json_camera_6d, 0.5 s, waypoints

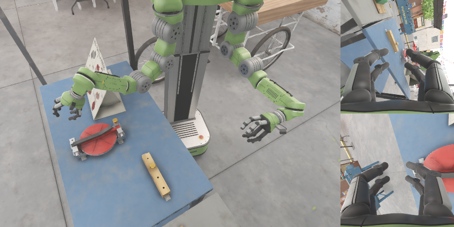R -486 -1 923, -63 53 57, 77 29 57, 37, tips 18 -27 147, 18 27 147, -18 27 147, -18 -27 147. L 349 92 908, -89 46 -5, -34 -73 -60, 36, tips 18 26 147, 18 -26 147, -18 -26 147, -18 26 147. Base. Camera 1768, 4 -61 -79
{"right": {"position": [-0.486, -0.001, 0.923], "rotation": [-0.133, -0.797, 0.589, 0.768, 0.293, 0.569], "gripper": 0.037, "thumb": [0.018, -0.027, 0.147], "index": [0.018, 0.027, 0.147], "middle": [-0.018, 0.027, 0.147], "ring": [-0.018, -0.027, 0.147]}, "left": {"position": [0.349, 0.092, 0.908], "rotation": [0.309, 0.511, -0.802, -0.340, -0.728, -0.595], "gripper": 0.036, "thumb": [0.018, 0.026, 0.147], "index": [0.018, -0.026, 0.147], "middle": [-0.018, -0.026, 0.147], "ring": [-0.018, 0.026, 0.147]}, "base": [0.000, 0.000, 0.000]}

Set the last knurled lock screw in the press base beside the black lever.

{"right": {"position": [-0.325, 0.090, 0.923], "rotation": [-0.528, -0.667, 0.526, 0.789, -0.154, 0.595], "gripper": 0.037, "thumb": [0.018, -0.026, 0.147], "index": [0.018, 0.026, 0.147], "middle": [-0.018, 0.026, 0.147], "ring": [-0.018, -0.026, 0.147]}, "left": {"position": [0.348, 0.090, 0.908], "rotation": [0.309, 0.508, -0.804, -0.341, -0.730, -0.593], "gripper": 0.036, "thumb": [0.018, 0.026, 0.147], "index": [0.018, -0.026, 0.147], "middle": [-0.018, -0.027, 0.147], "ring": [-0.018, 0.027, 0.147]}, "base": [0.000, 0.000, 0.000]}
